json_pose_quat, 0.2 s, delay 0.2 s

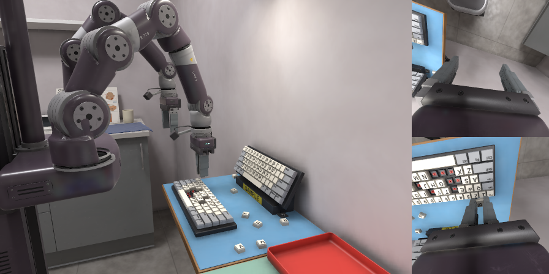R 407 -75 65, 1 0 -100, 7 100 0, 17. L 382 178 177, 0 0 -100, 0 100 0, 94. Base. Camera 67 -816 369, 42 88 -22, 90 -44 -2
{"right": {"position": [0.407, -0.075, 0.065], "rotation": [0.003, 0.033, 0.999, 0.001], "gripper": 0.017}, "left": {"position": [0.382, 0.178, 0.177], "rotation": [0.001, 0.000, -1.000, 0.000], "gripper": 0.094}, "base": [0.000, 0.000, 0.000]}

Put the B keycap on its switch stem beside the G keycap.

{"right": {"position": [0.364, -0.122, 0.064], "rotation": [0.001, -0.377, 0.926, 0.001], "gripper": 0.013}, "left": {"rotation": [0.001, 0.000, -1.000, -0.001]}}
